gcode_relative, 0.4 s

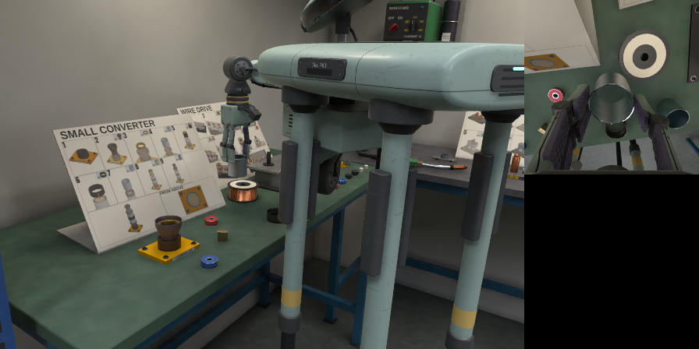R 487 73 159, 0 -1 -100, 23 -97 1, 55. Base. Camera -555 638 449, 81 -51 -28, -52 -85 3

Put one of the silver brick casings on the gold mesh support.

G91 G1 X-43.6 Y86.1 Z3.4 A0.2 B0.3 C9.4 S44.9
